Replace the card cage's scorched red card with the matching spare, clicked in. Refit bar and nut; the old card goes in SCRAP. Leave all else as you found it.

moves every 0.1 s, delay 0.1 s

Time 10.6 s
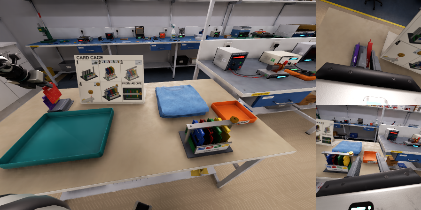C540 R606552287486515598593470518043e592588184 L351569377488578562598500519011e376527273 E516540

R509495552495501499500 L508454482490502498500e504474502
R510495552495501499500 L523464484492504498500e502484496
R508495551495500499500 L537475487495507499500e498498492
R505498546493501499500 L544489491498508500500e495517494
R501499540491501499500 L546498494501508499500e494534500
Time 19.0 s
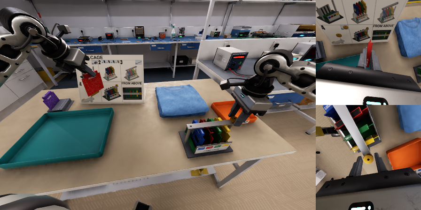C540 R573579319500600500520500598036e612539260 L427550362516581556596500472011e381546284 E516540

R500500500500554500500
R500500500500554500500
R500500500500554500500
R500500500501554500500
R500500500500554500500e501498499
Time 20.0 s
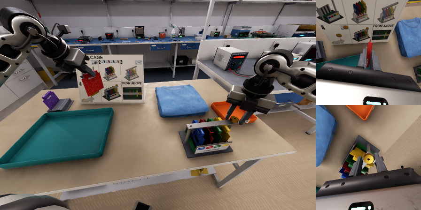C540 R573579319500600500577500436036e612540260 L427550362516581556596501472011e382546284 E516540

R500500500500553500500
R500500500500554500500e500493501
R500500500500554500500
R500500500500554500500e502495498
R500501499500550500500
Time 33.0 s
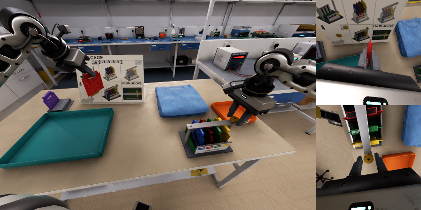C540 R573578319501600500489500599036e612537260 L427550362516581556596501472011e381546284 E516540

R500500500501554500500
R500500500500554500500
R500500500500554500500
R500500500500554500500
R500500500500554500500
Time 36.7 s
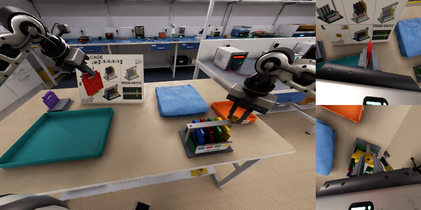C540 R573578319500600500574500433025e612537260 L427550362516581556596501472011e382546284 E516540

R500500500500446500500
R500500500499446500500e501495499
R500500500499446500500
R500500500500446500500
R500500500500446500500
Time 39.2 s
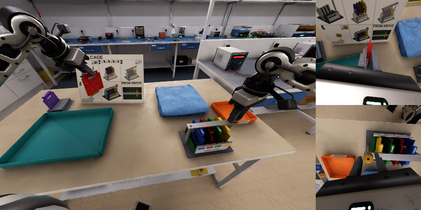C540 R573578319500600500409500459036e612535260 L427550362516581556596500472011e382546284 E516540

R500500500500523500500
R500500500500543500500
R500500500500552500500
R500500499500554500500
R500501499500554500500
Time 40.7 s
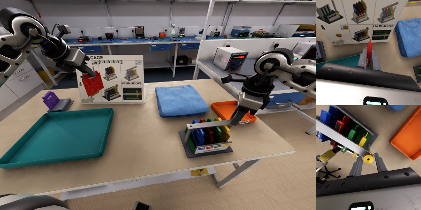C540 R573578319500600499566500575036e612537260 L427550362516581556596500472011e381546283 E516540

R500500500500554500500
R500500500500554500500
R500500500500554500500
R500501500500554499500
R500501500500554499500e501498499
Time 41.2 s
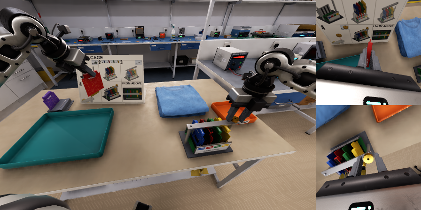C540 R573578319501600500596499473036e612538260 L427550362516581556596501472011e381546284 E516540

R500500500500554500500
R500499500500554500500
R500500500501554500500
R500500500501554500500
R500500500500554500500
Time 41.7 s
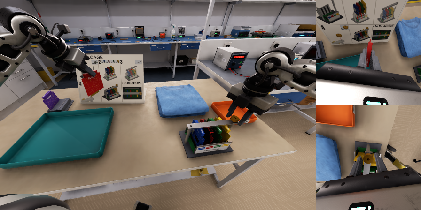C540 R573578319500600500526500403036e612537260 L427550362516581556596501472011e382546284 E516540

R500500500500554500500
R500500500500554500500
R500500500500550500500
R500500500500531500500
hold
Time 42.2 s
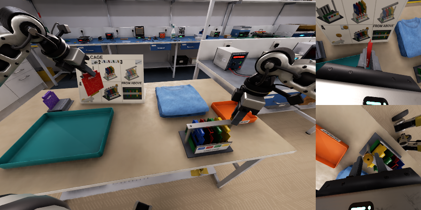C540 R573578319500600500444500417036e612538260 L427550362516581556596500472011e382546284 E516540

hold
R500500500500500500500
hold
hold
R500500500500500500464
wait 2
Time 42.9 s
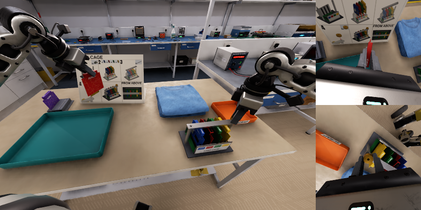C540 R573578319500600500441500419027e612538260 L427550362516581556596500472011e382546284 E516540

hold
R500500500500496500500
R500500500500477500500
R500500500500457500500
R500500500500448500500
R500500500500447500500
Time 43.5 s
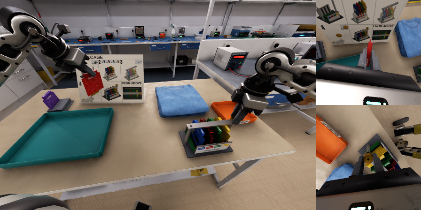C540 R573578319500600500471500404027e612538260 L427550362516581556596501472011e382546284 E516540

R500499500500447500500
R500499500500447500500e501495499
R500499500500446500500
R500499500500446500500
R500499500500447500500
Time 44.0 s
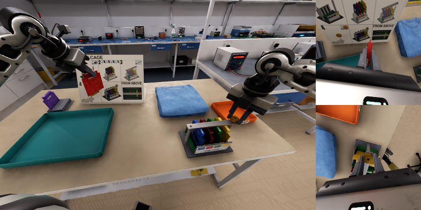C540 R573578319500600500574500432027e612537260 L427550362516581556596500472011e381546284 E516540

R500499500500447500500
R500498500500446500500
R500498500500446499500
R500498500500446500500
R500498500500446500500
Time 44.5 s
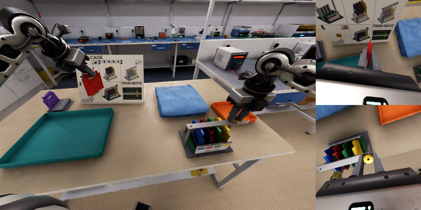C540 R573578319500600500599500517027e612537260 L427550362516581556596501472011e381546284 E516540

R500498500500447500500
R500498500500447500500
R500497500500446500500
R500497500500446500500
R500497500500447500500
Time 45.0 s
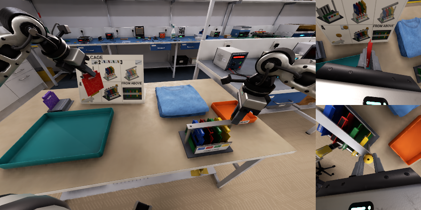C540 R573578319500600500527500596026e612537260 L427550362516581556596501472011e381546283 E516540

R500497500500447500500
R500497500500446500500
R500497500500446500500
R500496500500447500500
R500496500500447500500e501494499
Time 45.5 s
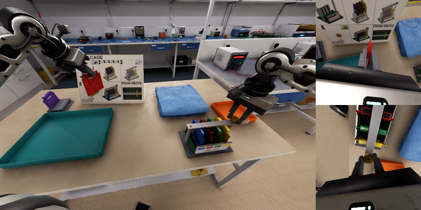C540 R573578319500600500440500580026e612537260 L427550362516581556596501472011e381546283 E516540

R500496500500446500500
R500496500500450500500
R499501499499469500500
R500501499500489500500
hold
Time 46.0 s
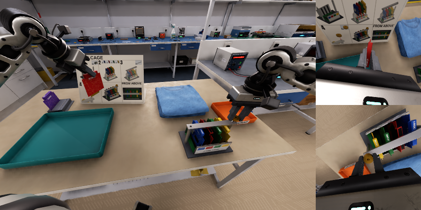C540 R573577319500600500400500504026e612535260 L427550362516581556596500472011e381546283 E516540

hold
R500501500
hold
hold
hold
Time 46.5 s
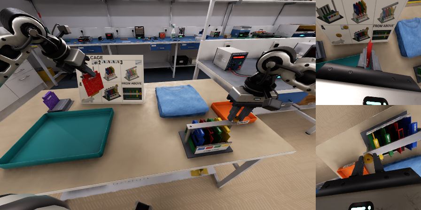C540 R573577319500600500400500504026e612536260 L427550362516581556596501472011e381546283 E516540

hold
R499490499
R497480499500501500500
R488480500500507499500
R478486501499514500500e490484512
R472493500499517500500e490484511
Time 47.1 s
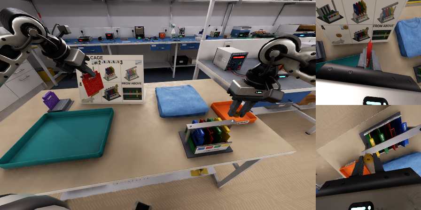C540 R567570319500600500401500515026e610531263 L427550362516581556596501472011e381546283 E516540

R471498500500518500500
R470500500500519500500
R470500500500519500500
R470500500500518500500
R470500500500518501500
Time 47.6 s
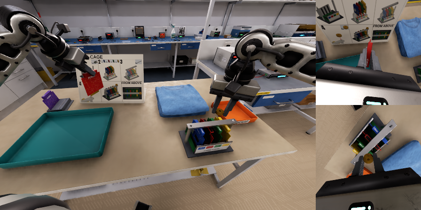C540 R553569319501600499411501545026e604527269 L427549362516581556596501472011e382546284 E516540

R470500500500519501500
R470500500500519500500
R470500500501519500500
R470500500501519500500
R470500500500519500500
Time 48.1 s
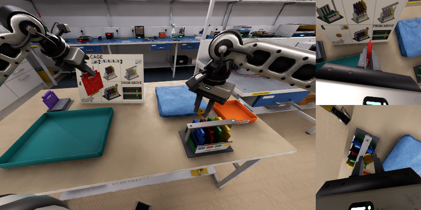C540 R536569319500600500433500574026e595526277 L427549362516581556596501472011e382546284 E516540

R470500500500518500500
R470500500500518501500
R470500499500519501500
R470500500500519500500
R470500500500519500500
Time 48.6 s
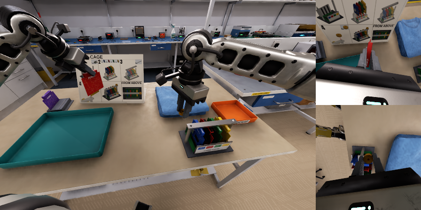C540 R519569319500600499463500593026e583525284 L427549362516581556596501472011e382546284 E516540

R470502500500519500500
R470505500500518500500
R471514500501517500500
R474526500501516500500
R484539500500511501500
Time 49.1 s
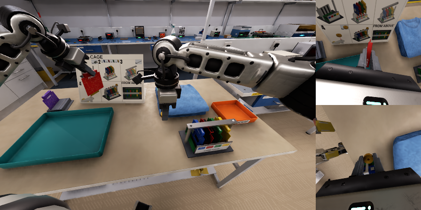C540 R502576319500600500500500600026e567527289 L427549362516581556596501472011e382546284 E516540

R493549500500505501500
R498553500
R500552500
R500546500
R500538499
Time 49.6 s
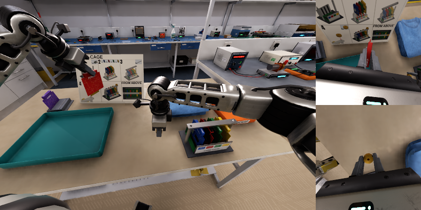C540 R500603319499600500504501600026e565541289 L427549362516581556596501472011e382546284 E516540

R500525499
R500514500
hold
R500502500
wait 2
R500502500500500500517
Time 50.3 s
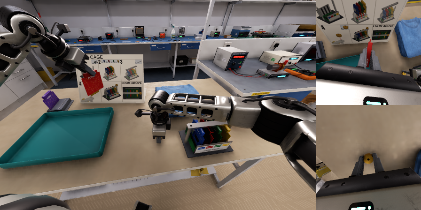C540 R500610319499600500504500600026e565544289 L427549362516581556596501472011e382546284 E516540

hold
hold
hold
R500493500
R500481500
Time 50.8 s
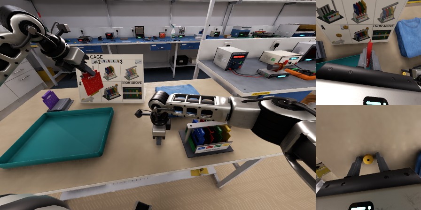C540 R500610319499600500504500600043e565545289 L427549362516581556596501472011e382546284 E516540

R500467500
R500455500
R500449500
R501448500
R505450500499500501500
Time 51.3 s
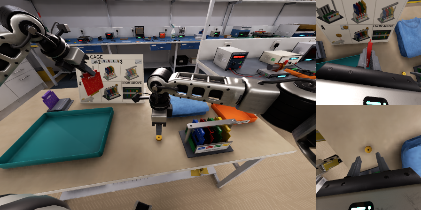C540 R500586319499600500504500600043e566532289 L427549362516581556596500472011e382546284 E516540

R512453499499499504500
R524463499499498508500
R537477498499496512500
R545489498499496515500
R548495498499496516500
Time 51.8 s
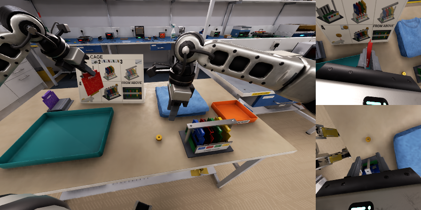C540 R515568318481598499499501600043e586529282 L427549362516581556596500472011e382546284 E516540

R548497498499495516500
R548497497499495516500
R547497497499496516500
R547497498499496516500
R542497498499496514500
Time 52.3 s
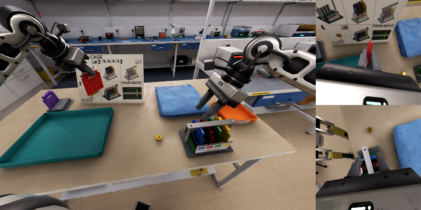C540 R539567317455589496491501600043e606537267 L427549362516581556596500472011e382546284 E516540

R532498498499497511500
R519499499499498507500
R508500500
hold
hold
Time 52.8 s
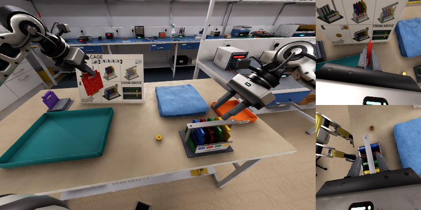C540 R551566316443582493487500599043e613541258 L427549362516581556596501472011e382546284 E516540

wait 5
R500499500
hold
R500499500
hold
hold
R498510500
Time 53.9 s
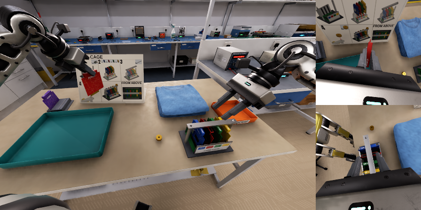C540 R551566316443582493487500599043e613541258 L427549362516581556596500472011e382546284 E516540

R496520499
R496526499
R497525500
R498521500
R499515500
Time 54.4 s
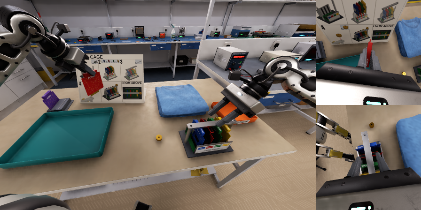C540 R550575316443582492487500599043e613546257 L427549362516581556596501472011e382546284 E516540

R500508500
hold
hold
R500500500500499500460
R500500500500500500460
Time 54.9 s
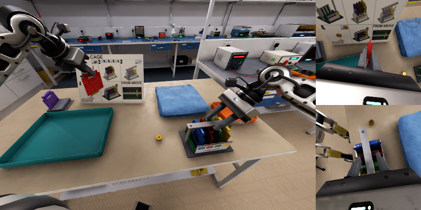C540 R549580316443582492487500599041e613548257 L427549362516581556596500472011e382546284 E516540

R500500500500500500474
hold
hold
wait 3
R500494500
R500488500
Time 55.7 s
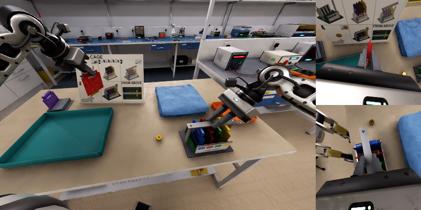C540 R549580316443582492487500599021e613548257 L427549362516581556596501472011e382546284 E516540

R500482500
R502477500
R514477501500503500500
R528482502500506500500e509488489
R540491502500507500500e512491482
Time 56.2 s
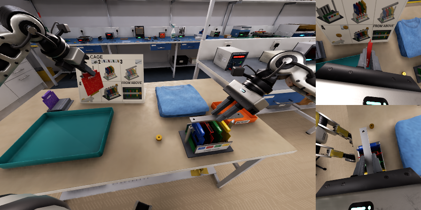C540 R552570316443582493489500599021e614544257 L427549362516581556596500472011e382546284 E516540

R548499503500508500500
R551502504500509500500
R551502504500510500500
R551502503500510500500
R552502503500509500500
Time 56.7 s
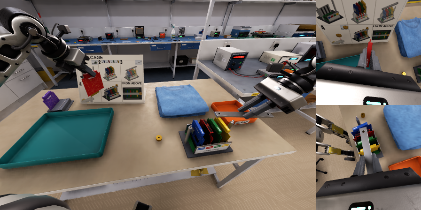C540 R580569318442581504507500600021e620541245 L427550362516581556596500472011e381546284 E516540

R552503504500509499500
R550505503500509499500
R543517503500508500500
R533531502500507500500
R518543502
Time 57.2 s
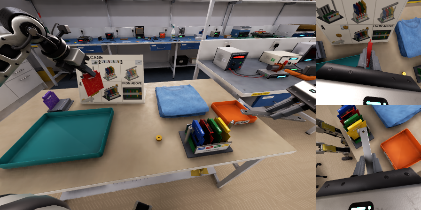C540 R607575319443581513523500597021e621543243 L427550362516581556596500472011e381546284 E516540

R506548501
R500551500
R500550500
R500543500
R500534500
